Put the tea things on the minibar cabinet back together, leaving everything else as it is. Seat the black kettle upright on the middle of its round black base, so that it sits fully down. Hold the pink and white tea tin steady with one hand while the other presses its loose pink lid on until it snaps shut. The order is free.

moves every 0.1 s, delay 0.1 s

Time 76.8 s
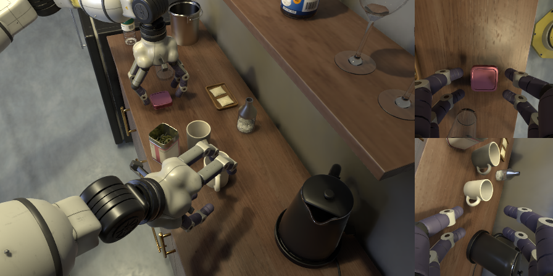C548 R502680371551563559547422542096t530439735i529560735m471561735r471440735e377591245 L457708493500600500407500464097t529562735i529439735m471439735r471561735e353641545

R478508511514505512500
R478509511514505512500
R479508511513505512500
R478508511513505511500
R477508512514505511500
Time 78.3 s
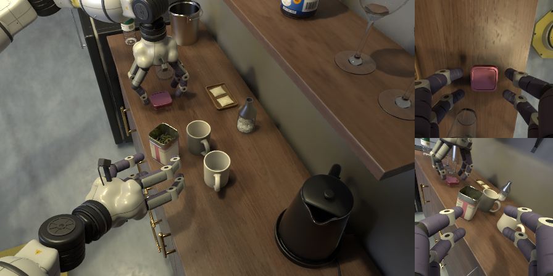C548 R465692391545536582588467466096t530439735i529560735m471561735r471440735e387624218 L457708493500600500407500464097t529562735i529439735m471439735r471561735e353641545

R479508511515504509500e513574483
R481508513515504509500e512575489
R488512518513504508500
R495517524511503506500
R502516524507501503500e513556515
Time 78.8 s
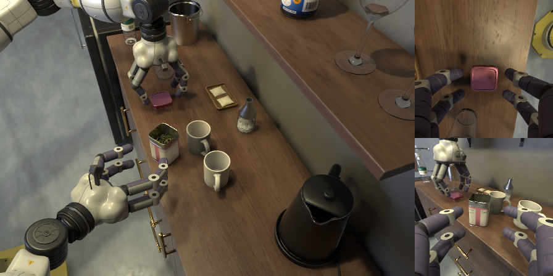C548 R456697398548525584587494452096t530439735i529560735m471561735r471440735e394656213 L457708493500600500407500464097t529562735i529439735m471439735r471561735e353641545

R505511517504500501500e508542511 Le499501501
R504506509
hold
R500502500
hold
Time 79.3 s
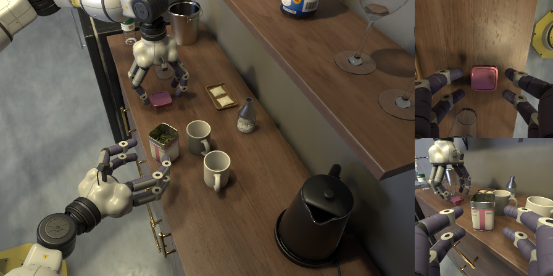C548 R456701405549522585587500450096t530439735i529560735m471561735r471440735e398672218 L457708493500600500407500464097t529562735i529439735m471439735r471561735e353641545

hold
hold
R500499500
R500499500 L500499500
hold
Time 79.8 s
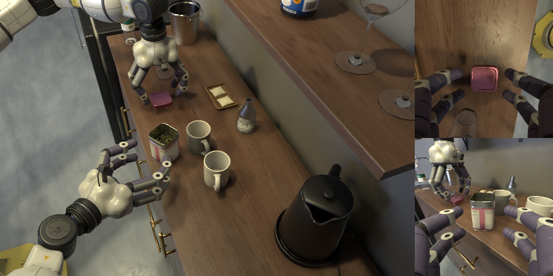C548 R457702406548521585587500450096t530439735i529560735m471561735r471440735e398673218 L457708493500600500407500464097t529562735i529439735m471439735r471561735e353641545

hold
hold
L500501500t500499500i500501500m500501500r500499500
L500502500t500496499i500506499m500506499r500494499
L500504500499501500500t500499500i500501500m500501500r500499500
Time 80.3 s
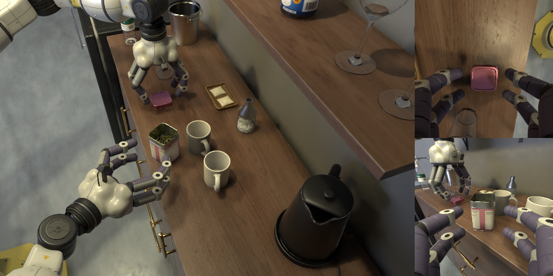C548 R457701406548521585587500450096t530439735i529560735m471561735r471440735e398673218 L457708493500600500407500464097t529562735i529439735m471439735r471561735e353641545

L500505501t500496500i500506500m500506500r500494500
L500505501t500500501i500499500m500499500r500501500
L500505500
L500505500t500501500i500498500m500498500r500502500
L500506500
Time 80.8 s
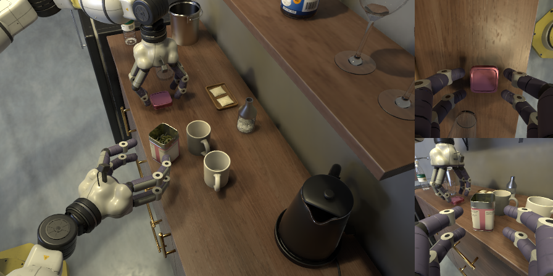C548 R457701405548521585587500450096t530439735i529560735m471561735r471440735e398673218 L457710493500600499406500465091t529559735i529442734m471442734r471558734e353642546

L500506500
L500506500
L500505500
L500505500
L500506500
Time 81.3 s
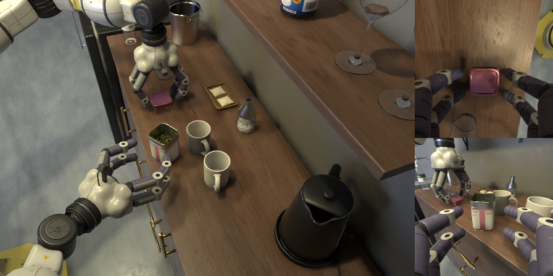C548 R457701406548521585587500450096t530439735i529560735m471561735r471440735e398673218 L457713493500600499406500465092t529559735i529441734m471441734r471559735e353643546

L500506500
L500506500
L500500500
hold
hold
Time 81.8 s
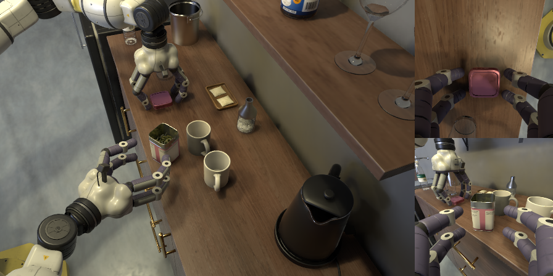C548 R457701405548521585587500450096t530439735i529560735m471561735r471440735e398673218 L457715493500600500406500465092t529559735i529441734m471441734r471559734e353644546

hold
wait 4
Lt500495500i500505500m500505500r500495500
hold
Lt500495500i500505500r500495500
Lt500495500i500505500m500505500r500495500
